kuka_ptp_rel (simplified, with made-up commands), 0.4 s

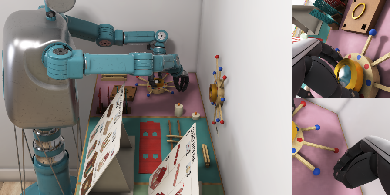R joints 93 7 -113 56 80 -33 31, 648 -10 50, 0 0 -100, 86 50 0, 0, tips 16 45 120, 20 55 123, 4 56 123. L joints 69 6 -37 37 73 -99 -122, 568 101 47, 18 -18 -97, 72 69 0, 63, tips 15 -7 124, 21 -85 125, 4 -84 125. Torso joints 286. Base. Camera -51 -1600 1067, 27 81 -52, 95 -31 1

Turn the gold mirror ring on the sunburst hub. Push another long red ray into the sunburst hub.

R: PTP_REL {A1 7.35, A2 16.88, A3 -1.40, A4 21.48, A5 3.04, A6 1.13, A7 -9.13}
R: GRIP(11.6)
R: SET_thumb({thumb_x -1.4, thumb_y -20.0, thumb_z 7.6})
R: SET_index({index_x 1.3, index_y 11.8, index_z 4.3})
R: SET_middle({middle_x 0.1, middle_y 4.9, middle_z 2.6})
L: PTP_REL {A1 -4.94, A2 3.97, A3 3.14, A4 14.11, A5 -0.06, A6 2.51, A7 15.72}
L: GRIP(48.2)
